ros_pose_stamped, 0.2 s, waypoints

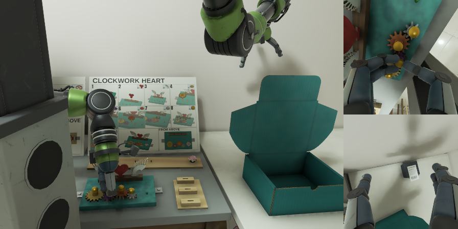R 729 -423 348, 56 -20 -81, 21 -91 37, 126, tips 0 -75 146, 12 74 147, -12 74 147. L 153 -53 32, 0 0 -100, -79 -61 0, 6, tips 0 13 129, 12 -11 130, -12 -10 130. Base. Camera -356 -356 463, 91 24 -33, 27 -96 3
right_pose: {position: {x: 0.7294, y: -0.4231, z: 0.3483}, orientation: {x: 0.938, y: 0.153, z: 0.272, w: 0.151}}
right_gripper: {position: 0.1261}
right_thumb: {thumb_x: 0.0000, thumb_y: -0.0749, thumb_z: 0.1456}
right_index: {index_x: 0.0115, index_y: 0.0736, index_z: 0.1467}
right_middle: {middle_x: -0.0115, middle_y: 0.0736, middle_z: 0.1467}
left_pose: {position: {x: 0.1530, y: -0.0527, z: 0.0319}, orientation: {x: -0.898, y: 0.440, z: 0.003, w: 0.001}}
left_gripper: {position: 0.0061}
left_thumb: {thumb_x: 0.0000, thumb_y: 0.0125, thumb_z: 0.1291}
left_index: {index_x: 0.0115, index_y: -0.0112, index_z: 0.1301}
left_middle: {middle_x: -0.0115, middle_y: -0.0102, middle_z: 0.1301}
base: {forward: 0.0000, left: 0.0000, turn_left: 0.000}

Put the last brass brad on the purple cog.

right_pose: {position: {x: 0.7299, y: -0.4225, z: 0.3483}, orientation: {x: 0.938, y: 0.154, z: 0.271, w: 0.151}}
left_pose: {position: {x: 0.1534, y: -0.0528, z: 0.0322}, orientation: {x: -0.899, y: 0.437, z: 0.002, w: 0.000}}
left_gripper: {position: 0.0033}
left_thumb: {thumb_x: 0.0000, thumb_y: 0.0115, thumb_z: 0.1291}
left_index: {index_x: 0.0115, index_y: -0.0102, index_z: 0.1301}
left_middle: {middle_x: -0.0115, middle_y: -0.0095, middle_z: 0.1299}
base: {forward: 0.0001, left: 0.0000, turn_left: 0.000}
